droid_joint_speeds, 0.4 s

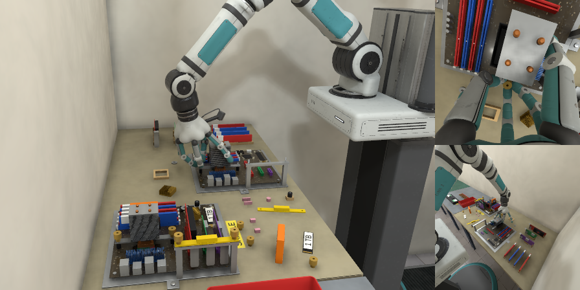R joints -7 42 98 -5 54 -41, 559 46 852, -22 -9 -97, 61 76 -21, 12, tips 0 -15 147, 89 -29 145, 8 11 146, -8 11 146, -89 -29 145. Torso joints 673. Base. Camera 706 1086 1332, -18 -91 -38, -98 18 1

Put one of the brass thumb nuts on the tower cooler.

[0.00, 0.00, 0.00, 0.00, 0.00, 0.00, 0.90, 0.000, -0.021, 0.009, 0.000, 0.000, 0.000, 0.005, 0.012, 0.005, -0.008, 0.012, 0.005, 0.000, 0.000, 0.000, 0.000, 0.000, 0.000, 0.000]
